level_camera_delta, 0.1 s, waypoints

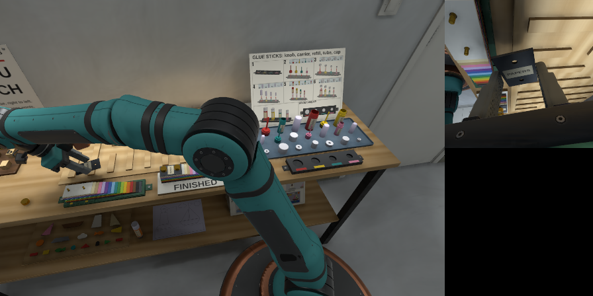R -419 581 494, 44 86 24, -45 -1 89, 43. Camera 1448, 2 71 71, 100 -2 0

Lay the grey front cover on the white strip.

R479512436499530500495
